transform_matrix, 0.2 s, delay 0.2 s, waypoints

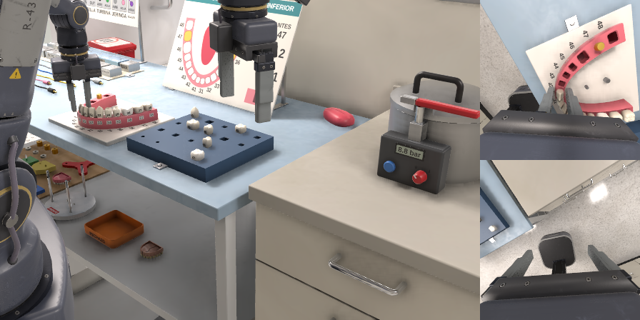R 443 -138 253, 0 1 -100, -12 -99 -1, 110. L 392 536 57, 0 0 -100, 98 -18 0, 24. Base. Camera 35 -781 511, 48 77 -42, 85 -53 -1
right matrix: 0.992 -0.124 0.003 0.443 -0.124 -0.992 0.005 -0.138 0.002 -0.006 -1.000 0.253; gripper: 0.110
left matrix: 0.177 0.984 -0.003 0.392 0.984 -0.177 0.000 0.536 -0.001 -0.003 -1.000 0.057; gripper: 0.024
base: 0.000 0.000 0.000

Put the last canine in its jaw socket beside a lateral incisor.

right matrix: 0.992 -0.124 0.003 0.443 -0.124 -0.992 0.006 -0.139 0.002 -0.006 -1.000 0.253
left matrix: 0.178 0.984 0.000 0.397 0.984 -0.178 0.002 0.531 0.002 -0.001 -1.000 0.084; gripper: 0.029
